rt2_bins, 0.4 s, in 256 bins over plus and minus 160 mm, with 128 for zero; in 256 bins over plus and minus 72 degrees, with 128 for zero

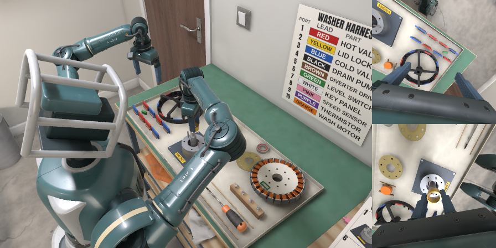R 427 103 164, -1 0 -100, -82 -57 1, 32. L 408 412 234, -1 -1 -100, -33 94 0, 110. Base. Camera 19 -561 878, 36 65 -67, 83 -55 -7

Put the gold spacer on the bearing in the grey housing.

0 127 137 112 128 128 128 254 128 128 128 128 128 128 0 128 128 128
